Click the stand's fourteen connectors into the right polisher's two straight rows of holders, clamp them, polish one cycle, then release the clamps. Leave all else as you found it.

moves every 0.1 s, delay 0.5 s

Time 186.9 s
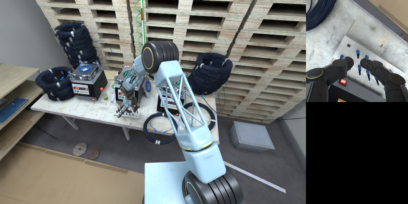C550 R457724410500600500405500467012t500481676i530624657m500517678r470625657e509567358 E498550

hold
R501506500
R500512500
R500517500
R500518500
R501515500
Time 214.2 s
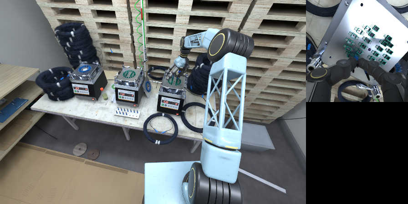C550 R558669466492600498404492473000t500488675i530608670m500510678r470595676e574559360 E498550

R500501500t500499500m500501500
R500501500
Rt500499499m500500499
Rm500501499
Rt500495500i500501499m500505500r500502499
Rt500494500i500508494m500505500r500515492
Rt500496500i500512491r500520488
R500497500t500498500i500511491m500501500r500519488
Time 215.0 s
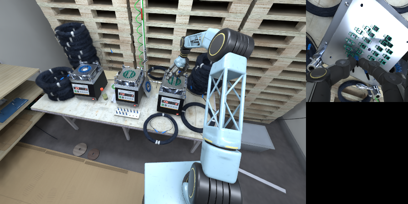C550 R558669465492600498404492473003t500486675i530608670m500512678r470595676e574559360 E498550

R500490500i500509493r500514490
R497479497i500506495r500510493
R491470492r500506495
R479471482
R466483471i500500499r500502498
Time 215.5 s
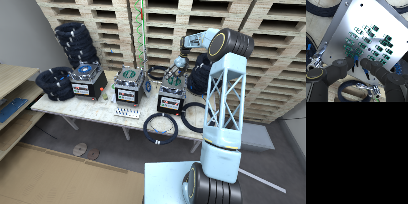C550 R558669465492600498404492473012t500481675i530617664m500517678r470611667e574559360 E498550

R456495463500499499500
R453499461i500502498r500504496
R453499460500499499500
R454499460
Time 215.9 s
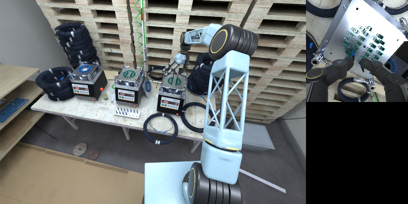C550 R556660464492600498404492473013t500481675i530624657m500517678r470622659e573555357 E498550

R454499460499499499500r500504496
R453499461
R452502462500499499500
R452505463
